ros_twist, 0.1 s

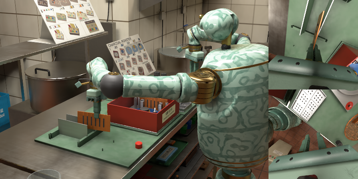R 381 -296 1036, 0 -1 -100, 87 -49 0, 25. L 529 312 963, -5 12 -99, 26 -96 -13, 2. Base. Camera -457 1361 1567, 57 -76 -32, -80 -60 -1

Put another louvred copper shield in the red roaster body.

right_twist: {linear: {x: 0.000, y: 0.000, z: 0.000}, angular: {x: 0.00, y: 0.00, z: 0.00}}
right_gripper: {position: 0.025}
left_twist: {linear: {x: -0.006, y: -0.013, z: 0.212}, angular: {x: 0.00, y: 0.00, z: 0.00}}
left_gripper: {position: 0.000}
cmd_vel: {linear: {x: 0.000, y: 0.000}, angular: {z: 0.00}}
